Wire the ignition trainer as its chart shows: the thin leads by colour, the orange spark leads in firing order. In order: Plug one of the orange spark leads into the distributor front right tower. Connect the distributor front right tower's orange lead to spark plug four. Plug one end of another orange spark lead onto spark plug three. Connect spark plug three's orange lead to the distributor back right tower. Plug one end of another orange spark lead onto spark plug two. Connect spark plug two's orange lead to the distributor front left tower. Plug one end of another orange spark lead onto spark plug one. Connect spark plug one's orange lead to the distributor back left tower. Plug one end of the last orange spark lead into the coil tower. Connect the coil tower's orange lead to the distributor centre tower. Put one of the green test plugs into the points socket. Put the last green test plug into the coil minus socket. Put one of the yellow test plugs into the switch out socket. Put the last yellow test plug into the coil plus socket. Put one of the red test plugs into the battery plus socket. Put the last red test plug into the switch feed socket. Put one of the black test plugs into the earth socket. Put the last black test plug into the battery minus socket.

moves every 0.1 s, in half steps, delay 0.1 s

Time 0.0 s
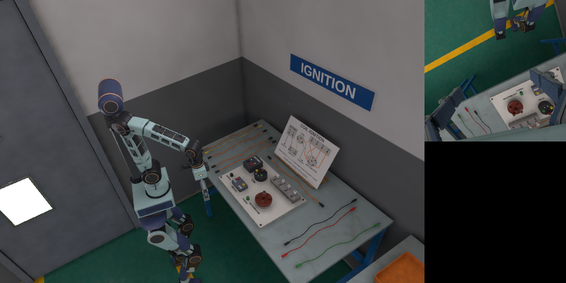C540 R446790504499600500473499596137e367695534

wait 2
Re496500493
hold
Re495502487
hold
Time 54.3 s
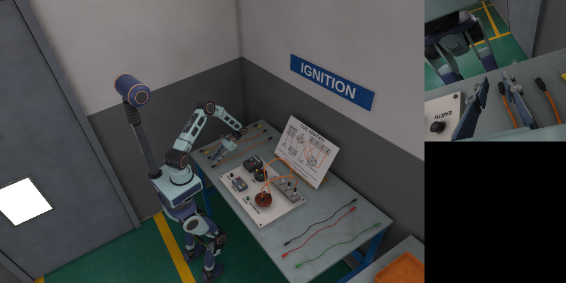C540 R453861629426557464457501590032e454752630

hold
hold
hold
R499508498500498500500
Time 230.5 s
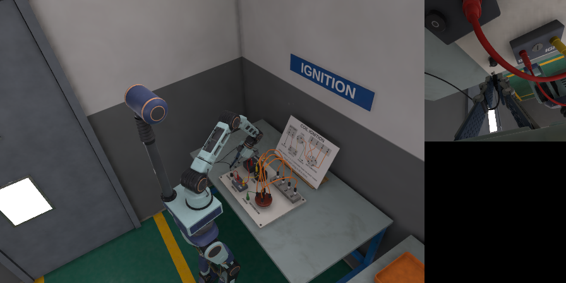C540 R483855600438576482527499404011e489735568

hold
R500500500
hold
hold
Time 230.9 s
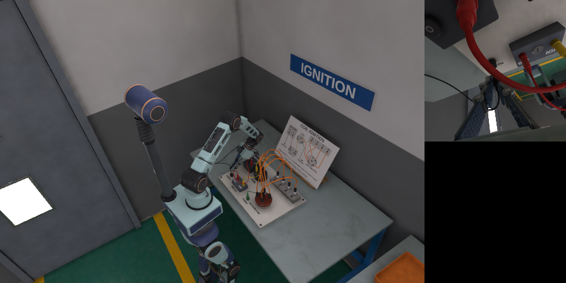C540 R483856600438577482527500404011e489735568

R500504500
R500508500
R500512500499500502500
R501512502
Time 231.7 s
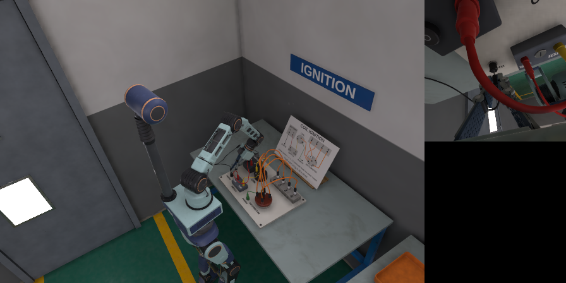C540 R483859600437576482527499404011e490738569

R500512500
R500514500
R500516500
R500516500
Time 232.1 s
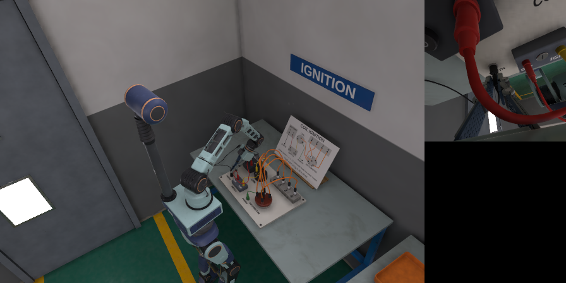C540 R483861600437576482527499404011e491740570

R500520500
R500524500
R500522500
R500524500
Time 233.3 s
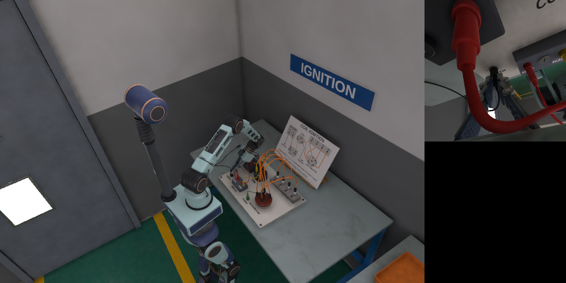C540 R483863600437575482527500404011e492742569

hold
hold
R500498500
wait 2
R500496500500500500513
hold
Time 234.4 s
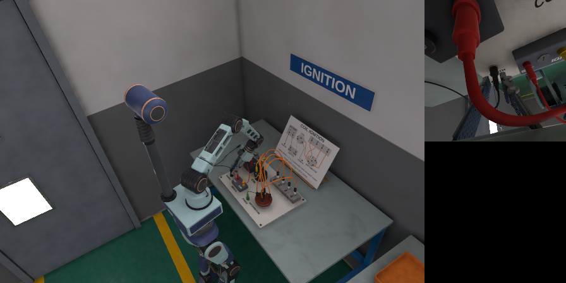C540 R483862600438576482527499404024e491740569

R512480507501500498500
R522458515503498495500
R522434529504496484500
R510420545507492473500
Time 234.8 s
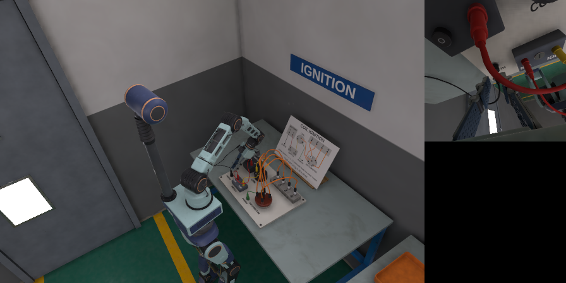C540 R486856602440578482528500404024e491737568

R490410558512488460500e408400495
R476410566515486453500e386396490
R467408573518486450500e384404483
R470420576520486451505e394426480
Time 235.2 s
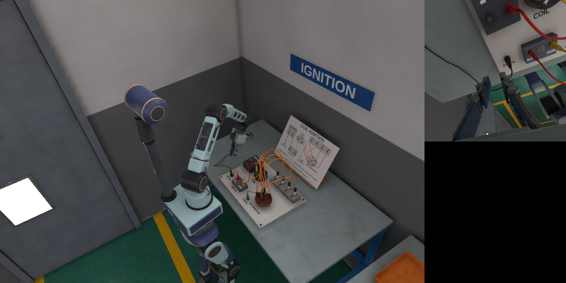C540 R485840613464592486535500406024e473718567

R486452588520486451500e408462497
R502492603521488453506e425498522
R517536605521488455500e437528543
R526566601524488457500e440548557
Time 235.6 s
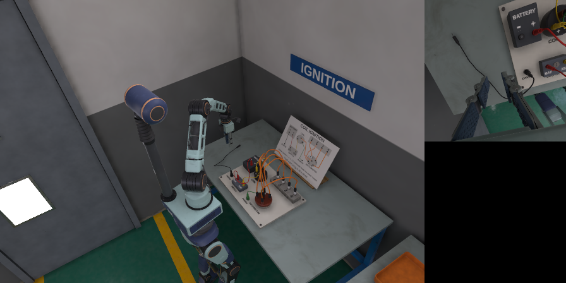C540 R482830635504600502545499411031e453708566

R531578595524486457500
R533578595526484456500
R534576592528482458500
R533572586531480459500
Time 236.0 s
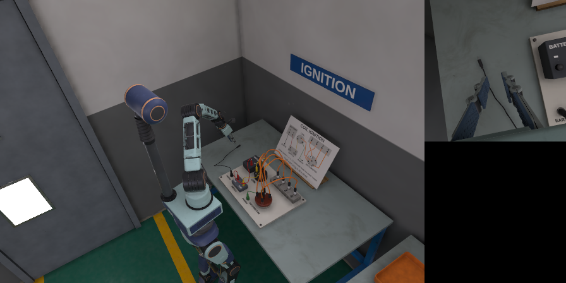C540 R489846656534592521554499416031e440721579

R529568573528480464500
R521564558522482472500
R516554537516488481500
R511546518510494489500
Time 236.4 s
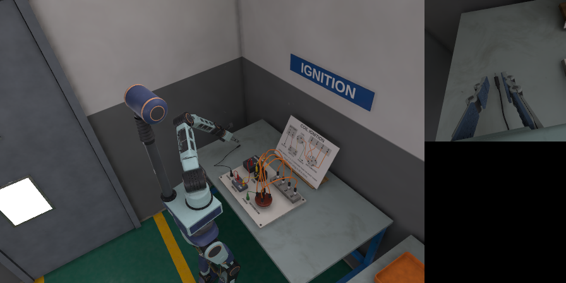C540 R494859671549577541565499424031e424742589

R505528505505498495500
R504512499
hold
hold
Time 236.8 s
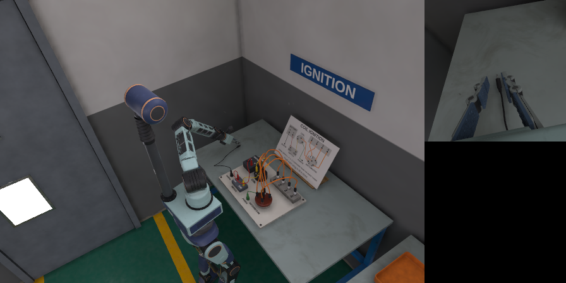C540 R495864672551574544566499425030e420752591

hold
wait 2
R500502500
hold
hold
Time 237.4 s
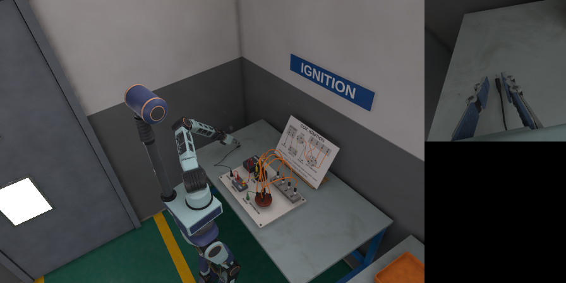C540 R495864672551574544566499425030e420752591

hold
R502510499501502498500
R502520499503504497500
R500530500505506495500
R500534500505506495500
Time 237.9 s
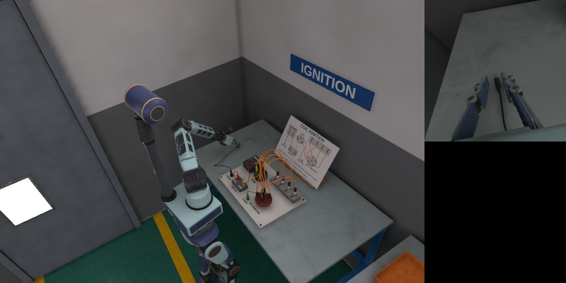C540 R495866672552573544565499424030e418755591

R498534501
R500526500502500499469
R500514500
hold
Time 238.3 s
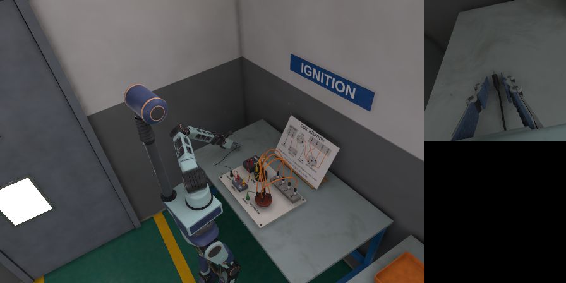C540 R496872672555571544563499423030e414764592

hold
hold
hold
R499504502
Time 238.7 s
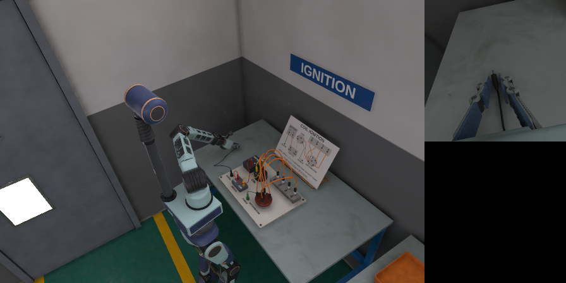C540 R496873672556570545563499423021e413765591

hold
hold
hold
R501480496497504505500
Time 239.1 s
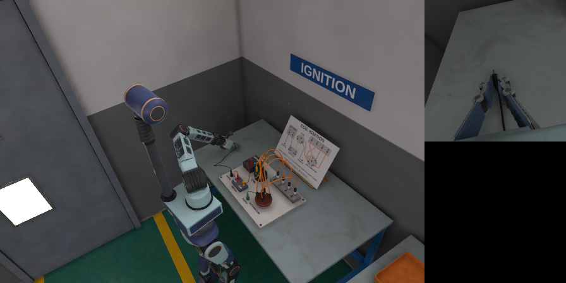C540 R496873672555570545563499423011e414765592

R505458488492508510500
R514442474484516519500
R519436462478522528500e602388488
R521432453477526537500e622392476
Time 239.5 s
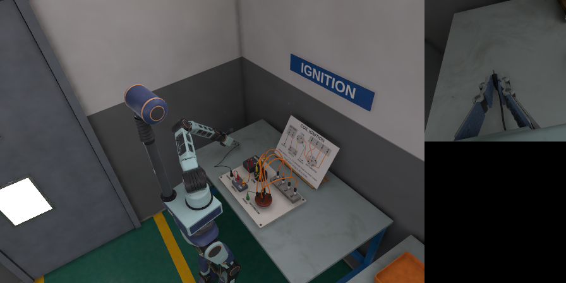C540 R497866669553576537558499419011e421752591

R523430444476528543500e632408468
R526424440477528547500e628426460
R525422438478526551500e617446459
R524418434480524551500e606460456
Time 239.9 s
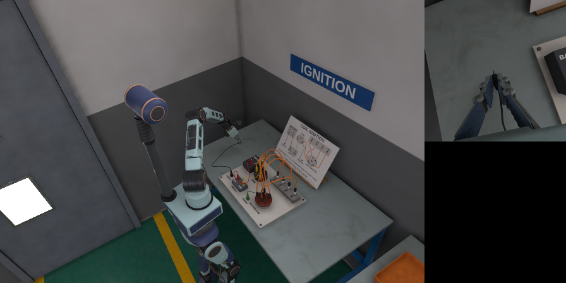C540 R501851658533593514541499409011e446733585

R524414432482522550500
R524414426485520552500
R523422424487520555500
R525458421488518557500
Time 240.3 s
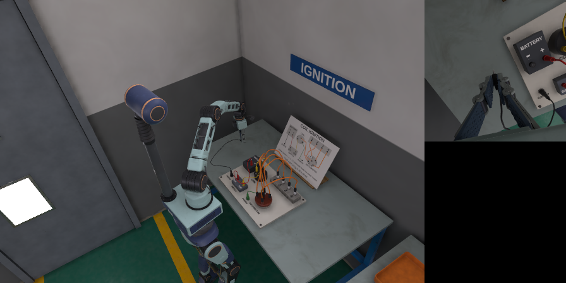C540 R506834644498600499525499403011e467725575

R525498423488518559500
R522538426489518561500
R520560433493518560500
R516566444497516552500
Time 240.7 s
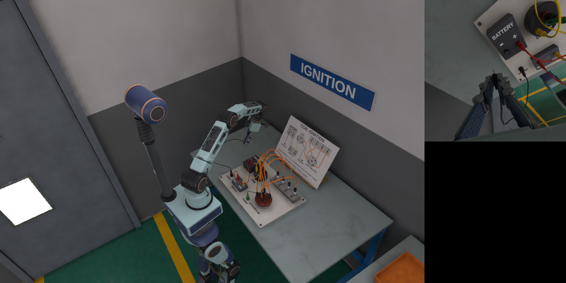C540 R511831628457590494511499401011e488735569

R513560453498512542500
R506552469499508527500
R502544485500504515500
R501526496
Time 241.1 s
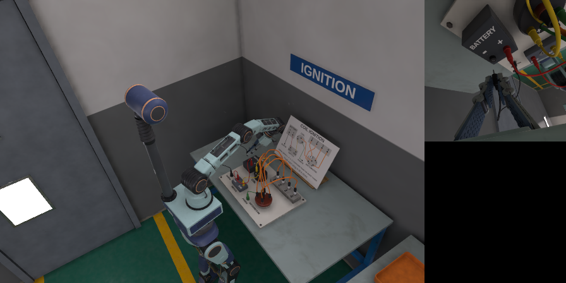C540 R513844618431572498502499400011e503757564

hold
R500500500
hold
hold
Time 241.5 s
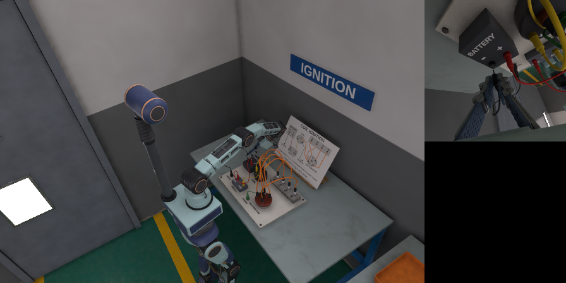C540 R513847617429570498502499400011e505761564

R500504500
R500508500
R500512500501500502500
R500510500
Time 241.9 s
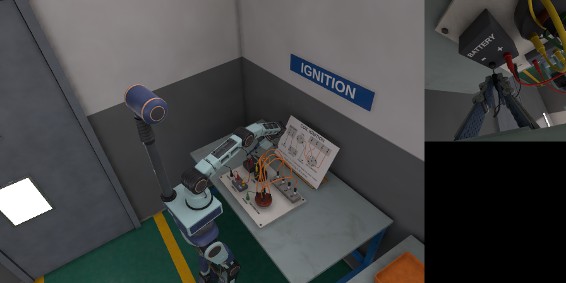C540 R513848617429571498502499400011e505761564

R500510500
R500510500
R500512500
R500512500
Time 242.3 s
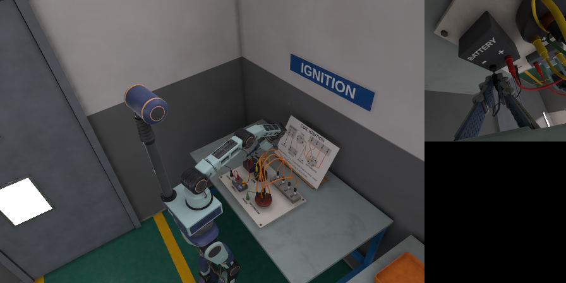C540 R513850617429570498502500400011e505764564

R500514500
R500516500
R500516500
R500520500
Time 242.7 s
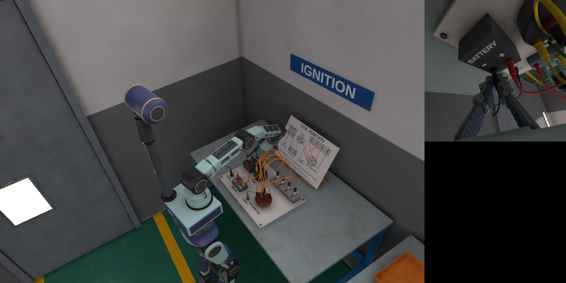C540 R513852617428570498502500400011e505766564

R500522500
R500526500
R500522500
R500528500
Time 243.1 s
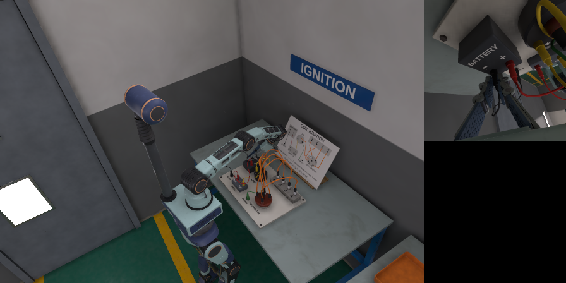C540 R513853617428569499502500400011e505768564

R500532500
R501502502499500498500
hold
R500500500
